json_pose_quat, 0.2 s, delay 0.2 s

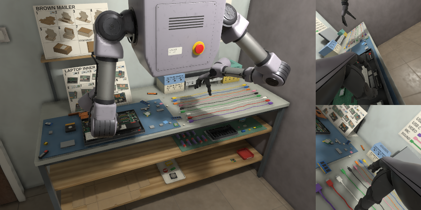R 320 -370 173, 0 0 -100, 97 25 0, 96, tips 15 -12 123, 26 105 124, 5 106 125, -16 106 122, -40 102 103. L 272 224 63, -3 -1 -100, -15 99 -1, 34, tips 14 -12 125, 23 -78 125, 5 -44 65, -12 -42 58, -28 -40 52. Base. Camera -738 353 814, 80 -31 -52, -36 -93 0
{"right": {"position": [0.320, -0.370, 0.173], "rotation": [0.001, 0.614, 0.789, 0.001], "gripper": 0.096, "thumb": [0.015, -0.012, 0.123], "index": [0.026, 0.105, 0.124], "middle": [0.005, 0.106, 0.125], "ring": [-0.016, 0.106, 0.122], "little": [-0.040, 0.102, 0.103]}, "left": {"position": [0.272, 0.224, 0.063], "rotation": [0.015, 0.076, -0.997, 0.004], "gripper": 0.034, "thumb": [0.014, -0.012, 0.125], "index": [0.023, -0.078, 0.125], "middle": [0.005, -0.044, 0.065], "ring": [-0.012, -0.042, 0.058], "little": [-0.028, -0.040, 0.052]}, "base": [0.000, 0.000, 0.000]}

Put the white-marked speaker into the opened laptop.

{"right": {"rotation": [0.000, 0.614, 0.789, 0.001]}, "left": {"position": [0.268, 0.213, 0.053], "rotation": [0.022, 0.051, -0.998, 0.003], "gripper": 0.019, "thumb": [0.015, -0.020, 0.124], "index": [0.022, -0.071, 0.125], "middle": [0.005, -0.045, 0.065], "ring": [-0.011, -0.041, 0.058], "little": [-0.027, -0.040, 0.052]}}
